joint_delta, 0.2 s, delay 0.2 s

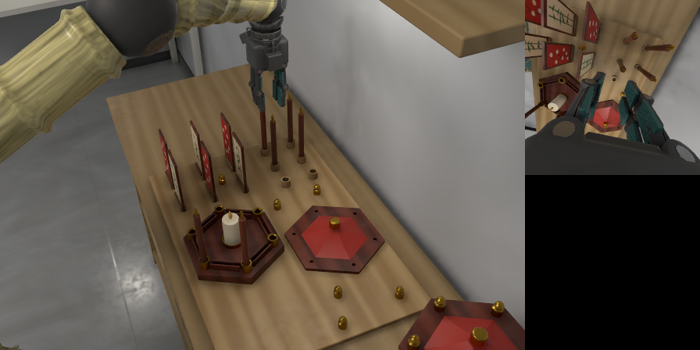R joints 119 10 40 70 -43 -66 -40, 907 -46 251, -2 -1 -100, 97 -24 -1, 36. Torso joints 642. Base. Camera 274 -974 974, 41 64 -65, 81 -58 -5

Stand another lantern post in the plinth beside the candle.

R461470498450497511496500 B500500500
